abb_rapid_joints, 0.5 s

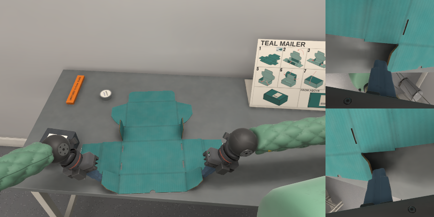R joints 68 50 -95 130 -118 53 -87, 541 -46 45, 9 48 -87, -15 -86 -49, 0. L joints 87 70 -114 116 106 -51 23, 606 324 45, -8 -48 -87, -15 -86 49, 0. Torso joints 691. Base. Camera 69 196 933, 67 -13 -73, -21 -98 -1
T_ROB_R: MoveAbsJ [67.6,49.7,-95.5,129.8,-118.0,53.3,-86.6], vmax, fine, tool0;
T_ROB_R: g_MoveTo 0.0;
T_ROB_L: MoveAbsJ [87.2,70.1,-113.5,115.6,105.9,-51.4,23.0], vmax, fine, tool0;
T_ROB_L: g_MoveTo 0.0;
Set_torso [690.9];
Set_base [0.0,0.0,0.0];

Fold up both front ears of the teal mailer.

T_ROB_R: MoveAbsJ [67.9,42.9,-94.4,127.2,-118.8,55.1,-82.5], vmax, fine, tool0;
T_ROB_R: g_MoveTo 0.3;
T_ROB_L: MoveAbsJ [86.5,66.5,-112.6,118.7,102.9,-49.4,30.7], vmax, fine, tool0;
Set_torso [694.4];
Set_base [-0.1,0.0,0.0];
